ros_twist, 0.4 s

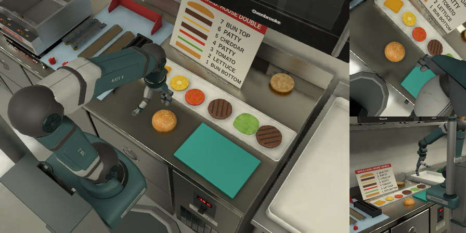R 298 15 299, -57 0 -82, 82 0 -57, 96, tips 16 -36 107, 21 130 108, 4 130 109. Base. Camera -124 -446 1207, 42 35 -84, 61 -79 -3

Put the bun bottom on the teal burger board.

twist: {linear: {x: 0.083, y: -0.034, z: -0.028}, angular: {x: 0.00, y: -0.14, z: -0.12}}
gripper: {position: 0.096}
thumb: {thumb_x: 0.001, thumb_y: 0.031, thumb_z: 0.023}
index: {index_x: 0.000, index_y: -0.039, index_z: 0.028}
middle: {middle_x: 0.000, middle_y: -0.034, middle_z: 0.029}
cmd_vel: {linear: {x: 0.000, y: 0.000}, angular: {z: 0.000}}
